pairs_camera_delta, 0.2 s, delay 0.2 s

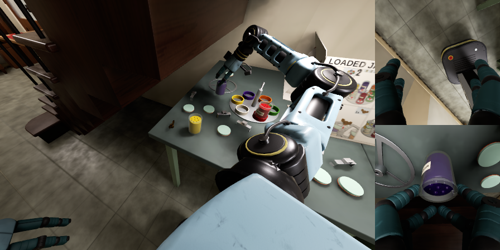R 171 -241 672, -39 43 81, -54 61 -58, 50, tips 18 -32 130, 19 34 131, -19 7 125, -19 -9 125. L -351 270 281, 0 69 72, 89 -33 31, 112, tips 19 66 131, 19 -66 131, -19 -66 131, -19 66 131. Base. Head -47 46. Camera 440, 0 -69 -72

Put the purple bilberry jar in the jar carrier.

R: position x=+116 y=-16 z=+1 rotation rx=-0.1 ry=+14.7 rz=+15.5 grip=-15 thumb thumb_x=+0 thumb_y=+18 thumb_z=-4 index index_x=+0 index_y=-28 index_z=-7 middle middle_x=+0 middle_y=+0 middle_z=+0 ring ring_x=+0 ring_y=+0 ring_z=+0 | L: position x=+0 y=+0 z=+0 | base forward=+0 left=+0 turn_left=+0.0 | head pan=+0.1 tilt=+0.0
